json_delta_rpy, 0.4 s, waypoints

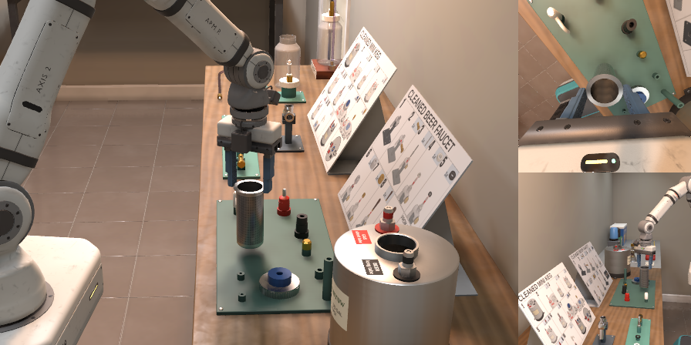R 408 353 958, 1 0 -100, 95 -32 1, 62. Camera 546 -947 1556, -8 91 -40, 100 10 1

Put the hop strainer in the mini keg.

{"arm": {"position": {"x": 70.6, "y": -80.6, "z": 111.7}, "rotation": {"roll": -0.3, "pitch": 0.0, "yaw": 0.0}, "grip": 0.52}}
